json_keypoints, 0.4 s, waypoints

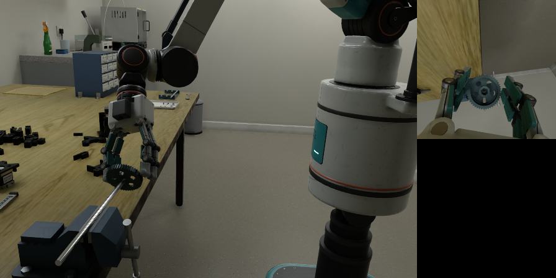R 602 386 90, -14 62 -77, -94 16 30, 70. Camera 415 1008 362, 5 -95 -30, -100 -7 4
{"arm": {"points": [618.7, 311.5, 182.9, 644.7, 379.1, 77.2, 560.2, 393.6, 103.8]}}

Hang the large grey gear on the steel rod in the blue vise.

{"arm": {"points": [618.7, 296.5, 158.3, 640.2, 383.5, 68.8, 564.1, 391.7, 95.2]}}
